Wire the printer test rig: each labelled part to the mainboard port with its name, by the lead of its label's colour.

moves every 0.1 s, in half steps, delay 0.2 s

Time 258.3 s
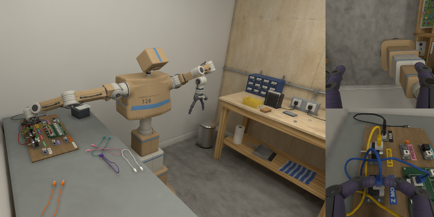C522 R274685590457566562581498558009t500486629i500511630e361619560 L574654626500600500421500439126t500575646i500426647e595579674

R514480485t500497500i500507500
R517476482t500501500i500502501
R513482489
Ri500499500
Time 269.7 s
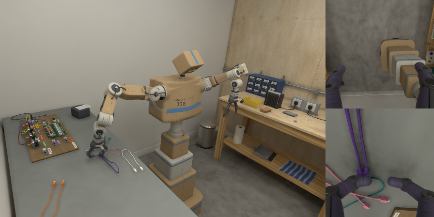C522 R407699526481596523423500436025t500479630i500521630e429602554 L639654622500600500420500439126t500575646i500426647e660579670

hold
hold
R496500499t500499501
R493500496
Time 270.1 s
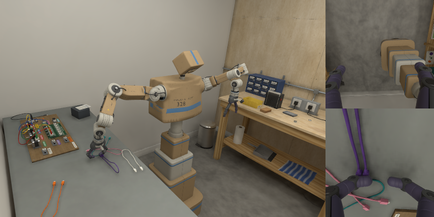C522 R407700526481596523423500436024t500479629i500521630e429602554 L639654622500600500420500439126t500575646i500426647e660579670

R491500496
R490498498
R493498496
R493496496
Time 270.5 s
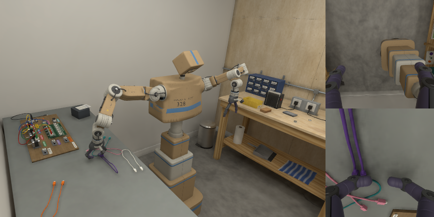C522 R405700525481596523423500436025t500479630i500521630e430604553 L639654622500600500420500439126t500575646i500426647e660579670

R494494499
R498490501
R503488505
R508488508
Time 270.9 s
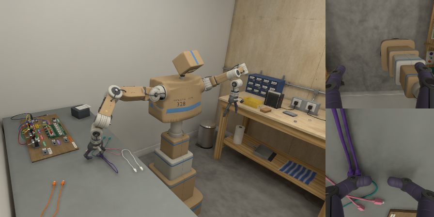C522 R404700524481596523423500436025t500479630i500521630e430605552 L639654622500600500420500439126t500575646i500426647e660579670

R513488514
R516490518
R513494515
hold
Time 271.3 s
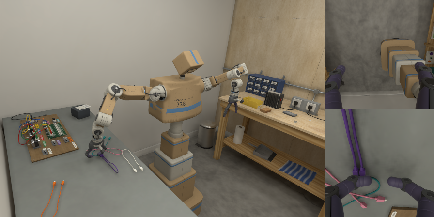C522 R407698525481596522423500436025t500479630i500521630e429602554 L639654622500600500420500439126t500575646i500426647e660579670

hold
hold
hold
hold
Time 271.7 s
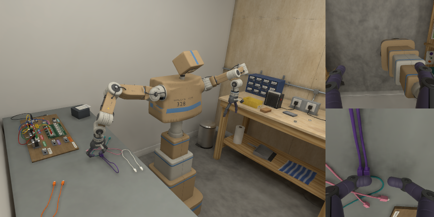C522 R407698526481596522423500436025t500479630i500521630e429601555 L639654622500600500420500439126t500575646i500426647e660579670

hold
R495498519500502500500
R493500537501502502500
R490500549503502503500
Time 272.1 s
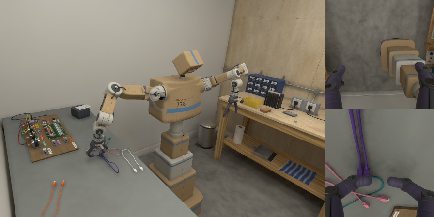C522 R407698527481595523423500436025t500479630i500521630e429600555 L639654622500600500420500439126t500575646i500426647e660579670

R490500547
R495506530
R499512512
R500512502
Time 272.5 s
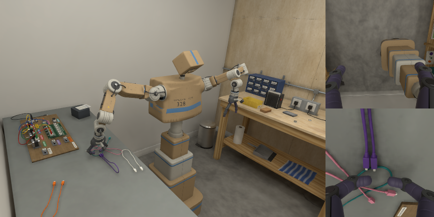C522 R405699535480595524422500437025t500479630i500521630e428597559 L639654622500600500420500439126t500575646i500426647e660579670

R500506500
R507500496
R513498489
R516496485
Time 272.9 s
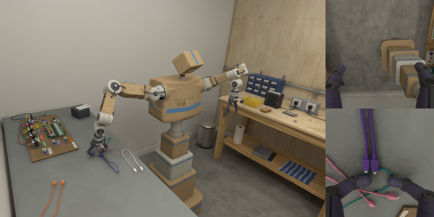C522 R406701535480595524423500437025t500479630i500521630e428599558 L639654622500600500420500439126t500575646i500426647e660579670

R516498485
R511500488
R508502492
R508502494
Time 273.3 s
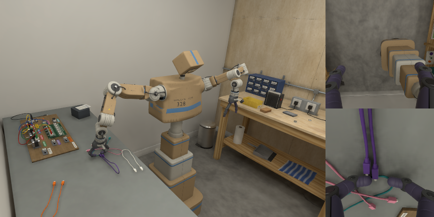C522 R408702531480595525422500437025t500479630i500521630e428601556 L639654622500600500420500439126t500575646i500426647e660579670

R510500492
R511500490
R511498490
R508498500
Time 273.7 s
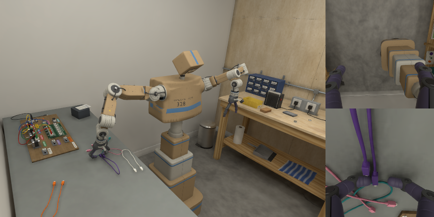C522 R410702529480595525422500437025t500479630i500521630e429603555 L639654622500600500420500439126t500575646i500426647e660579670

R506498510
R503498511
hold
hold
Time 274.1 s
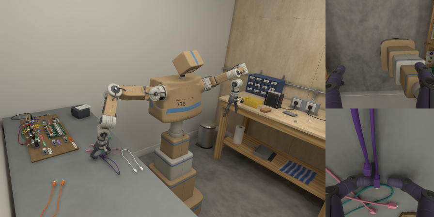C522 R412703529480595525423500437025t500479630i500521630e429603555 L639654622500600500420500439126t500575646i500426647e660579670

hold
R503496503503498503500
R506496501505494503500
hold
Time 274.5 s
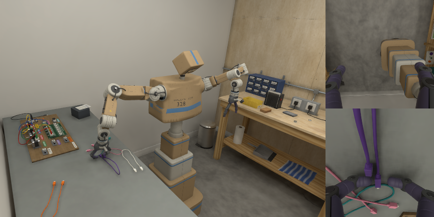C522 R412703529479595525423500436025t500479630i500521630e429604554 L639654622500600500420500439126t500575646i500426647e660579670

hold
hold
Rt500505500i500495500
hold
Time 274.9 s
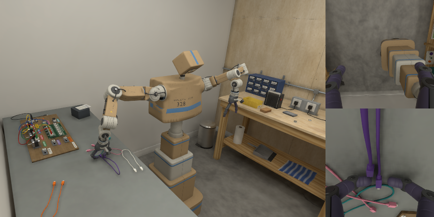C522 R412703529478594526424501435025t500479630i500521630e429605554 L639654622500600500420500439126t500575646i500426647e660579670

Rt500505500i500495500
Rt500503500i500495500
Rt500503500i500495500
Rt500503500i500495500
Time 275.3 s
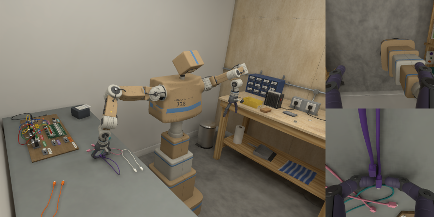C522 R412703529478594526424501435014t500484630i500515630e429605554 L639654622500600500420500439126t500575646i500426647e660579670

Rt500504500i500495500
Rt500504500i500495500
Rt500502498i500496498
Rt500507494i500486491
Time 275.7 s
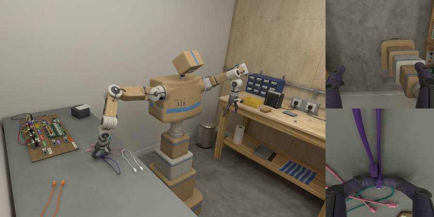C522 R412702529478594526424501435007t500487631i500511631e429604554 L639654622500600500420500439126t500575646i500426647e660579670

Rt500513489i500478483
Rt500511492i500482487
Rt500507496i500488493
Rt500505497i500490494
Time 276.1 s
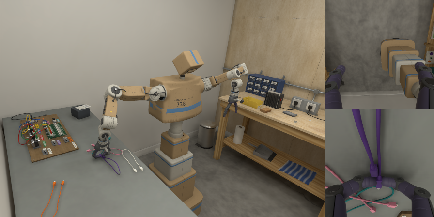C522 R412703529478594526424501435005t500488629i500509630e429605554 L639654622500600500420500439126t500575646i500426647e660579670

hold
hold
hold
hold
hold
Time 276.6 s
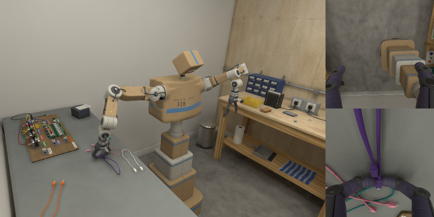C522 R412703529478594526424501435005t500488629i500509630e429605554 L639654622500600500420500439126t500575646i500426647e660579670

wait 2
Rt500503498i500495497
Rt500500501i500499500
Rt500498500i500502500
Rt500496500i500504500
Rt500491499i500510499
Rt500491500i500510500
Rt500496500
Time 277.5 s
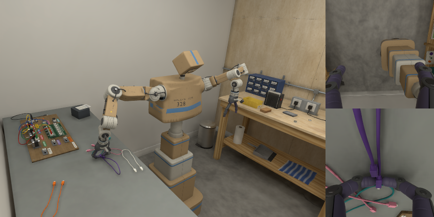C522 R412703529478594526424501435011t500484630i500512630e429605554 L639654622500600500420500439126t500575646i500426647e660579670

Ri500503501
hold
hold
hold
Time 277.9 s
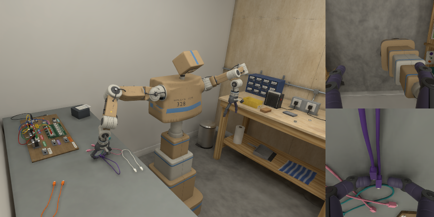C522 R412703529478594526424501435026t500478630i500521630e429605554 L639654622500600500420500439126t500575646i500426647e660579670

hold
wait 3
Rt500506501i500495500
hold
Rt500505500i500495500
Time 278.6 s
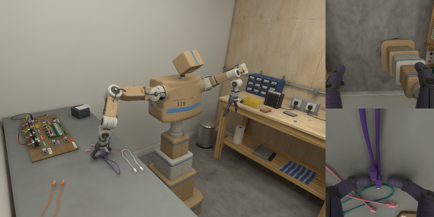C522 R412703529478594526424501435025t500479630i500521631e429605554 L639654622500600500420500439126t500575646i500426647e660579670

Rt500503500i500495500
Ri500495500
Rt500503500i500495500
Rt500500499i500498499
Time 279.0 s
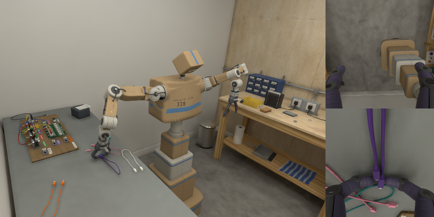C522 R412703529478594526424501435013t500485630i500515631e429605554 L639654622500600500420500439126t500575646i500426647e660579670

Rt500505496i500490494
Rt500511492i500481487
Rt500515490i500477483
Rt500512492i500483488
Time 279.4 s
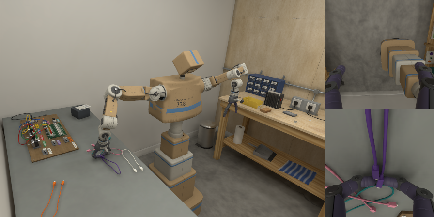C522 R412703529478594526424501435008t500486629i500511630e429605554 L639654622500600500420500439126t500575646i500426647e660579670

Rt500510495i500486492
Rt500506497i500491496
hold
hold
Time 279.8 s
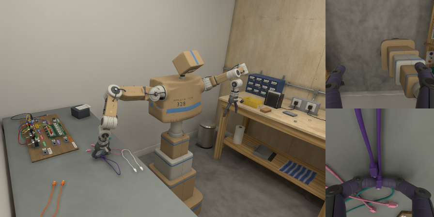C522 R412703529478594526424501435005t500488628i500509629e429605554 L639654622500600500420500439126t500575646i500426647e660579670

Rt500506497
hold
hold
hold
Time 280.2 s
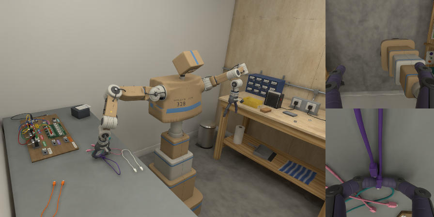C522 R412703529478594526424501435005t500488629i500509629e429605554 L639654622500600500420500439126t500575646i500426647e660579670

hold
R496494501
R491492496
R480492489
R473496485
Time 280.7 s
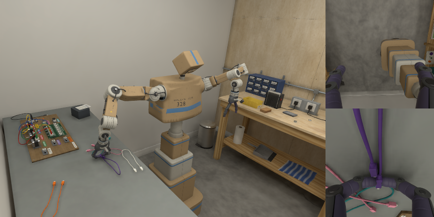C522 R412702529478594526424501435005t500488629i500509629e429605553 L639654622500600500420500439126t500575646i500426647e660579670

R477500486
R485500492
R494500499
hold
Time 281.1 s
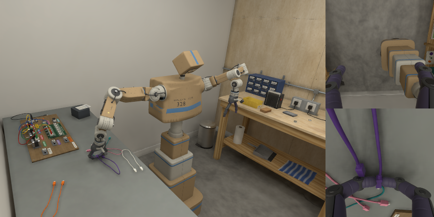C522 R407702525478594527424501435005t500488629i500509629e430609551 L639654622500600500420500439126t500575646i500426647e660579670

R499496504500500502500
hold
R501498504
hold
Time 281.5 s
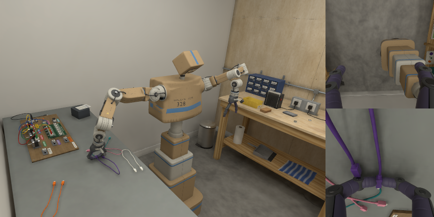C522 R406702525478594526424500435005t500488629i500509629e430609551 L639654622500600500420500439126t500575646i500426647e660579670

Rt500507497i500490495
Rt500503499i500495498
Rt500499500i500499500
Rt500497500i500502500
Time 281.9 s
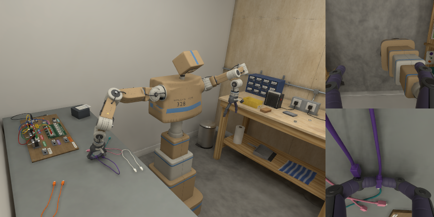C522 R406702525478594526424500435005t500488629i500510629e430609551 L639654622500600500420500439126t500575646i500426647e660579670

Rt500496500i500504500
Rt500492500i500510500
hold
Rt500496500
